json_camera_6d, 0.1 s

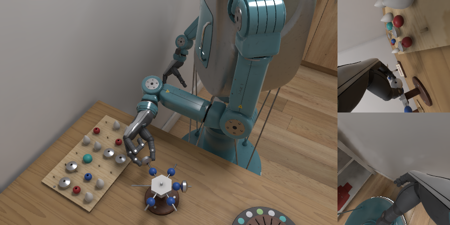R 27 -115 1502, 24 97 -5, -81 23 54, 96, tips 15 -12 123, 21 106 124, 4 106 125. L -67 134 904, 41 87 -28, 88 -30 37, 14, tips 14 -28 124, 15 -68 125, 6 -45 62. Base. Camera 1598, 0 -67 -74
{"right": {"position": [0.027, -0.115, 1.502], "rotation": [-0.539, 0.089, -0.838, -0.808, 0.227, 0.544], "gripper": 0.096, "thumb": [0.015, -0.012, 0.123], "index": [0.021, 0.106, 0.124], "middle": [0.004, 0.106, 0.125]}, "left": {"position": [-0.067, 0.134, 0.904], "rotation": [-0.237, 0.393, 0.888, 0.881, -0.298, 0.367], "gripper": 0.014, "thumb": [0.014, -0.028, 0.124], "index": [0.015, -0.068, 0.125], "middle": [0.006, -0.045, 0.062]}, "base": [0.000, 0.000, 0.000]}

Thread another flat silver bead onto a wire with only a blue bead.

{"right": {"position": [0.027, -0.115, 1.502], "rotation": [-0.539, 0.090, -0.838, -0.808, 0.227, 0.544], "gripper": 0.096, "thumb": [0.015, -0.012, 0.123], "index": [0.021, 0.106, 0.124], "middle": [0.004, 0.106, 0.125]}, "left": {"position": [-0.064, 0.138, 0.900], "rotation": [-0.237, 0.395, 0.888, 0.881, -0.298, 0.367], "gripper": 0.000, "thumb": [0.015, -0.040, 0.121], "index": [0.016, -0.056, 0.122], "middle": [0.007, -0.045, 0.062]}, "base": [0.000, 0.000, 0.000]}
